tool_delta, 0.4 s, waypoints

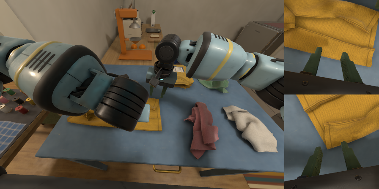R 68 337 308, -7 100 0, -97 -6 25, 40. L -42 323 185, -5 91 41, 100 8 -5, 40. Base. Head 3 48. Camera 1224, 0 74 67, 100 0 0

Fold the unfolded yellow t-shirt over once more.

R497501555496500478500 L490608542503502502500 B500500500
